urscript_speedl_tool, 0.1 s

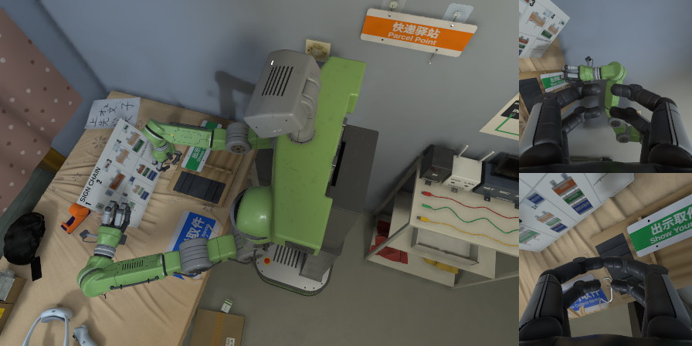R -484 1209 629, -13 99 -2, 70 11 71, 0, tips 18 -8 130, 18 5 130, -18 15 131, -18 -15 131. L -533 979 362, 13 7 99, 25 -97 4, 11, tips 18 14 131, 18 -13 131, -18 -13 131, -18 14 131. Base. Camera 1416, -6 90 43, 100 7 0

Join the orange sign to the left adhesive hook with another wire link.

speedl(in_tool([0.000, -0.031, -0.092, 0.12, -0.03, 0.51]), a=5) # right
rq_move(255) # right
set_thumb([0.000, 0.000, 0.000]) # right
set_index([0.000, 0.000, 0.000]) # right
set_middle([0.000, 0.000, 0.000]) # right
set_ring([0.000, 0.000, 0.000]) # right
speedl(in_tool([0.000, 0.000, 0.000, 0.00, 0.00, 0.00]), a=5) # left
rq_move(234) # left
set_thumb([0.000, 0.000, 0.000]) # left
set_index([0.000, 0.000, 0.000]) # left
set_middle([0.000, 0.000, 0.000]) # left
set_ring([0.000, 0.000, 0.000]) # left
set_base([0.000, 0.000, 0.00])
